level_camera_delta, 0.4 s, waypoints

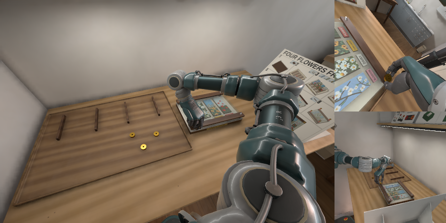R 122 490 389, 0 100 0, 66 -1 -75, 20, tips 15 28 124, 24 63 126, 6 63 125, -10 40 63, -21 39 57. Base. Head -38 46. Camera 558, 0 72 69, 100 0 0

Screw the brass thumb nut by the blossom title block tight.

R500500499500587499484t501511497i499495499m500496498r500500495l500500497 B500500500
